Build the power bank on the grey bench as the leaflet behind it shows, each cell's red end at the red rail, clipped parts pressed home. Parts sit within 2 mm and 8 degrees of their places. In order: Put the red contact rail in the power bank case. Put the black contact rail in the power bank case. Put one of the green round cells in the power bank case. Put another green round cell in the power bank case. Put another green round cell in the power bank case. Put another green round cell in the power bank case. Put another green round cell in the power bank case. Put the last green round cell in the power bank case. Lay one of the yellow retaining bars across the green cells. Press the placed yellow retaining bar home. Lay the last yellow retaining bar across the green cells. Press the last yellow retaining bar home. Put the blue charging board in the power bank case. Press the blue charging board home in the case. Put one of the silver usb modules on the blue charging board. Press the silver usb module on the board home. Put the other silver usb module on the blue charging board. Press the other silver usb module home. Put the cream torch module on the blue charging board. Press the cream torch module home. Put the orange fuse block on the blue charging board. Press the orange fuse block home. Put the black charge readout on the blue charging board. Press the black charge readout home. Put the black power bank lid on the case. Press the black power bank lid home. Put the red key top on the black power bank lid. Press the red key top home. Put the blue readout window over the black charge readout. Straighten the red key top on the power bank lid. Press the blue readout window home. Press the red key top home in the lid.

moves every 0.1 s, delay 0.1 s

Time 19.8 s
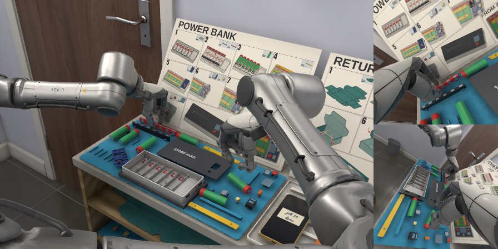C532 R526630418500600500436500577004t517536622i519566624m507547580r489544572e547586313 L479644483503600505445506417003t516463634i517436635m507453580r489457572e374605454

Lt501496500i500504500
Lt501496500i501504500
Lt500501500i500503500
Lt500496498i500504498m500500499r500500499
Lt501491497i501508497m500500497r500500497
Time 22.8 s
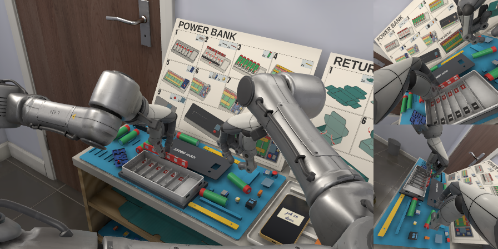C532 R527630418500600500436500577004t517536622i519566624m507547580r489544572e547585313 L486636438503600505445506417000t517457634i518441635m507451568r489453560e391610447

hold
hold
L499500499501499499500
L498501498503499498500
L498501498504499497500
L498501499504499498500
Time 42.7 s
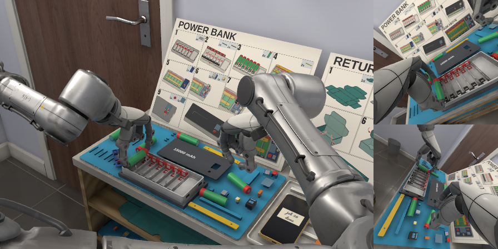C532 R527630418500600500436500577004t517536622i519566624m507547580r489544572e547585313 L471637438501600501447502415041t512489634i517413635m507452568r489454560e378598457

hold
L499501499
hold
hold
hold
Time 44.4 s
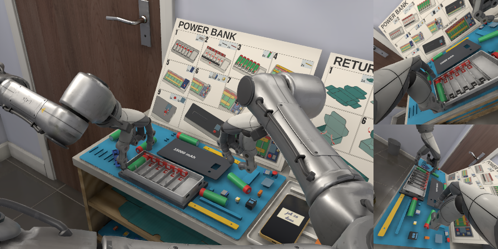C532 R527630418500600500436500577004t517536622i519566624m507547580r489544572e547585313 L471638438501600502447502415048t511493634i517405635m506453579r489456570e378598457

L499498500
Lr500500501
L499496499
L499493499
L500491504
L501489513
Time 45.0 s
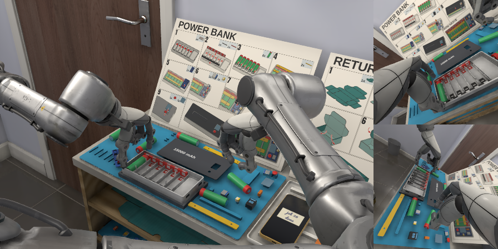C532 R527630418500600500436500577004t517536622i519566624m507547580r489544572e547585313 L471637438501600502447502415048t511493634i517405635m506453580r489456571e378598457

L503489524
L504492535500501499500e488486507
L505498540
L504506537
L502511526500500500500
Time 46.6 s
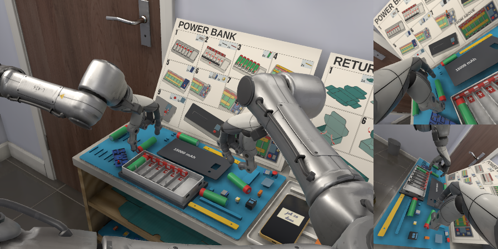C532 R527630418500600500436500577004t517536622i519566624m507547580r489544572e547586313 L474642460501600501445501416048t511493634i517405635m506453580r489456572e372595459

L499504500
hold
L499500499
hold
hold
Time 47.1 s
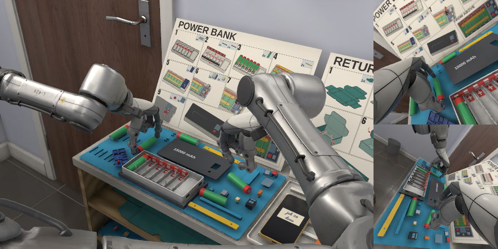C532 R527630418500600500436500577004t517536622i519566624m507547580r489544572e547585313 L474644460501600501445501416048t511493634i517405635m506453580r489456572e372596458

hold
Lt501497500i500504500
Lt501493500i500507500
Lt502490500i500510500
Lt502489500i500511500
Lt500499500i500502500
Lt500495500i500506500m500500498r500500498
Lt500491499i501510499m500500496r500500497
Lt500490499r500500497
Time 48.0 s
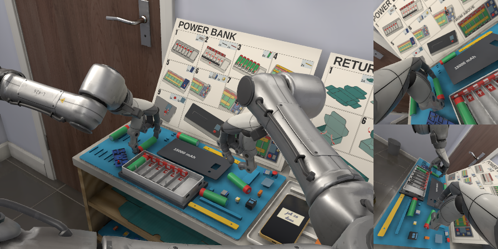C532 R527630418500600500436500577004t517536622i519566624m507547580r489544572e547586313 L474644460501600501445501416041t512489634i516411636m506453580r489456572e372596458

Lt500490499m500500497r500500497
Lt500490499m500500497r500500497
Lt500490500m500500497r500500497
Lt500490500m500500497r500500497
Lt500490500m500500497r500499497
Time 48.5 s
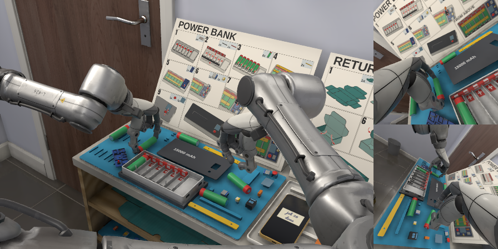C532 R527630418500600500436500577004t517536622i519566624m507547580r489544572e547586313 L474644460501600501445501416040t512488634i517412635m507453574r489456566e372596458

Lt500490499m500500497r500499497
L499498500t500490499m500500497r500499497
L499497500t500490499m500499497
L499495499t500490499r500499498
L499491499500502500500t500490499
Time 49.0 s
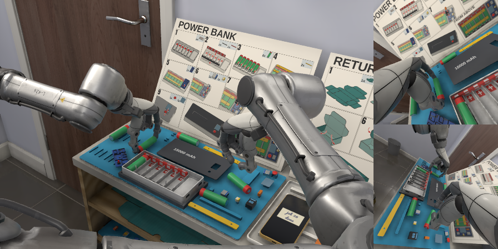C532 R527630418500600500436500577004t517536622i519566624m507547580r489544572e547586313 L474643460501600501445501416040t512488634i517412635m507452570r489455562e372596458

L499486498500505500500t500490499r500498499e498489504
L499484496500511500500t500490499e493485506
L500486494500519500500t500490500e488485506
L499489493500525500500t500490500e485486505
L499491491499530499500t500490500e482484505
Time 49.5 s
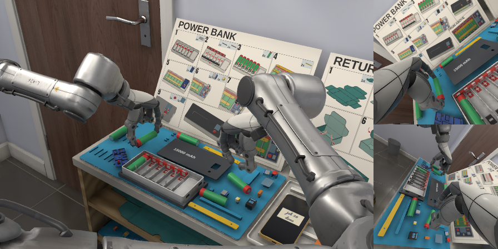C532 R527630418500600500436500577004t517536622i519566624m507547580r489544572e547586313 L474637458501600501432501426040t512488634i517412635m507452568r489453560e369590460

L499493490499533499500t500490499
L499494491499533499500t500490499
L499494491499533500500t500490499
L499495491500533500500t500490499
L499496490499534499500t500490499
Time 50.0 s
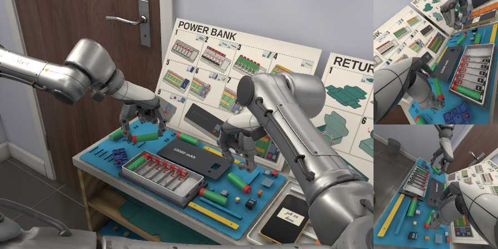C532 R527630418500600500436500577004t517536622i519566624m507547580r489544572e547586313 L474634454501600501403501477040t512488634i517412635m507452568r489453560e361581463

L499497490499534499500t500490499
L500497491499533500500t500490499
L500497491499533500500t500490499
L500497490499533500500t500490500
L500497490500533500500t500490500
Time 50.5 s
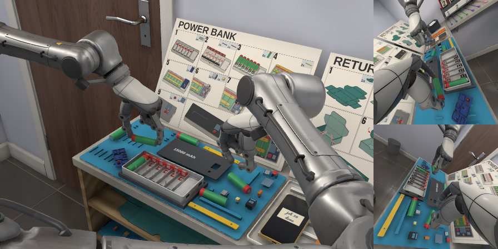C532 R527630418500600500436500577004t517536622i519566624m507547580r489544572e547586313 L474633449501600500407501538040t512488634i517412635m507452568r489453560e364570464

L500498489500534500500t500490500
L500498489499534501500t500490499
L500499489499534501500t500490499
L500499490499533501500t500490499
L499500490500533501500t500490499e536502493
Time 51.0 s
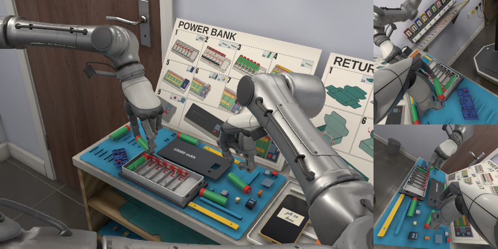C532 R527630418500600500436500577004t517536622i519566624m507547580r489544572e547586313 L474632444502600499447502584040t512488634i517412635m507452568r489453560e376573463

L500500490500534501500t500490499
L500500489500534501500t500490499
L500501489500534501500t500490499
L499502490500532501500t500490499
L499502491500530501500t500490500e532501487
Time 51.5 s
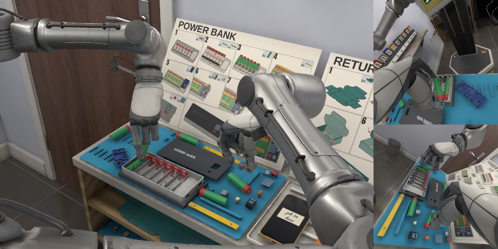C532 R527630418500600500436500577004t517536622i519566624m507547580r489544572e547585313 L474633440501600498499502600040t512488634i517412635m507452568r489453560e393574459

L499502492501527500500t500490500e527499489
L499503493501523500500t500490500e523500490
L499506494500517501500t500490499
L499506496500511501500t500490499
L498506498501506501500t500490499
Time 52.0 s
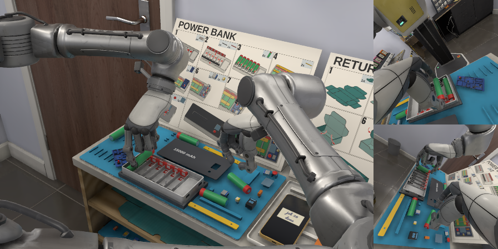C532 R527630418500600500436500577004t517536622i519566624m507547580r489544572e547586313 L474635435500600498549502587040t512488634i517412635m507452568r489453560e405575454

Lt500490499
Lt500490499
Lt500490499
Lt500490499
L499499499t500490499
L500500499500499499500t500490500
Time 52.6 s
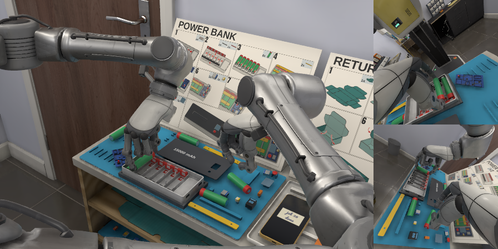C532 R527630418500600500436500577004t517536622i519566624m507547580r489544572e547586313 L474637435499600499554501584040t512488634i517412635m507452568r489453560e406575454

L500501499t500490500
L499502500t500490500
L499502499t500490499
L499502499t500490499
Lt500490499
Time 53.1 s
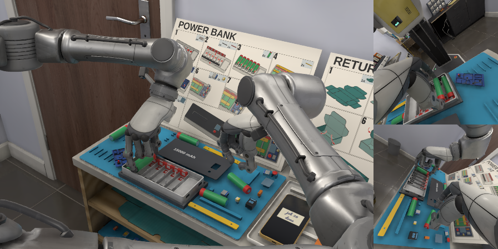C532 R527630418500600500436500577004t517536622i519566624m507547580r489544572e547586313 L475638435500600499553501585040t512488634i517412635m507452568r489453560e406576453

Lt500490499
Lt500490499
Lt500490499
Lt500490499
Lt500495500i500505500
Lt500500501i500501500
Lt500501500i500499500
hold
Lt500501500i500498500
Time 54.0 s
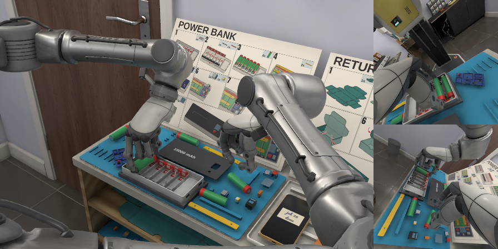C532 R527630418500600500436500577004t517536622i519566624m507547580r489544572e547586313 L475638435500600499553501585041t512489634i517411635m507452568r489453560e406576453

Lt500502500i500497500m500500501r500501501
Lt500503500i500496500m500501506r500502505
Lr500502506
Li500498500m500501505
Lm500500504r500501504
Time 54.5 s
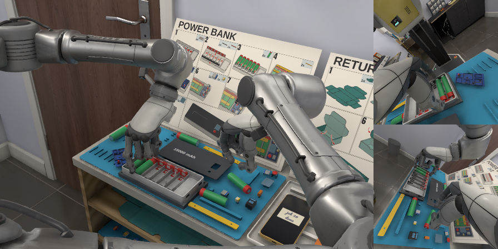C532 R527630418500600500436500577004t517536622i519566624m507547580r489544572e547586313 L475638435500600499553501585045t512491634i517407635m507452571r489455563e406576453

Lm500500504r500501504
L499498500m500500504r500501504
L499496500m500500503
L498493499m500500502
L500491501500497500500r500500501
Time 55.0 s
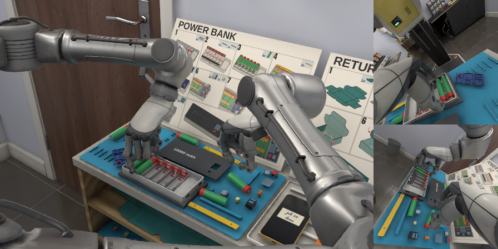C532 R527630418500600500436500577004t517536622i519566624m507547580r489544572e547586313 L475638435500600499553501585046t512492634i517406635m507453579r489456570e407576453

L503491505500493500500m500500501
L506493509500488500500
L509494513500482500500
L512495516500477499500
L515496519500472499500e497496502
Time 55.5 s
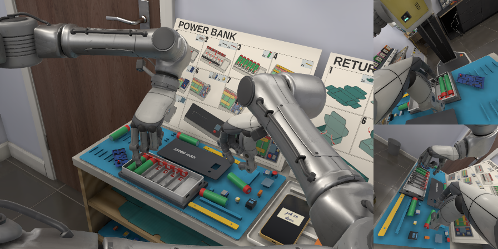C532 R527630418500600500436500577004t517536622i519566624m507547580r489544572e547586313 L477634438499600499541501591046t512492634i517406635m507453580r489456571e406574454

L516497521500470500500
L516497522500469500500
L516498522501469499500
L517498522501468499500
L517499521500468499500e494498503
